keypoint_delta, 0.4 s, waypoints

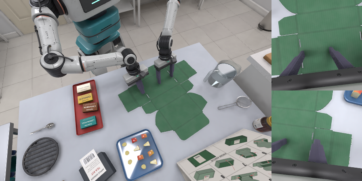R 15 686 355, 25 95 -20, -85 12 -51, 0. L 171 718 466, 14 96 -23, -85 0 -53, 89. Base. Camera 1496, -3 88 47, 100 4 0

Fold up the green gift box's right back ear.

R500517416491500488483497483 L499512500497500500505499505 B500500500
